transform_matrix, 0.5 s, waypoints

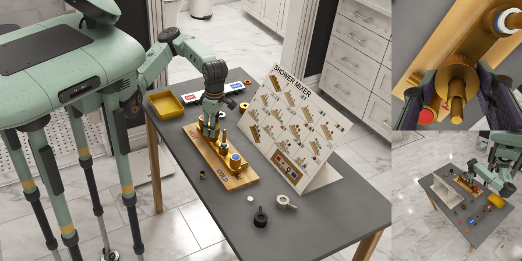R 451 -230 93, 0 0 -100, -94 -33 0, 51. Base. Camera -396 -980 1022, 55 54 -64, 70 -71 0
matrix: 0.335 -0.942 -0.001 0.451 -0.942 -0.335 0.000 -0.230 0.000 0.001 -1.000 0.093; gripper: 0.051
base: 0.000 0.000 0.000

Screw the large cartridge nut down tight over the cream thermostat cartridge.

matrix: -0.676 -0.737 -0.001 0.451 -0.737 0.676 0.001 -0.231 0.000 0.001 -1.000 0.093; gripper: 0.042
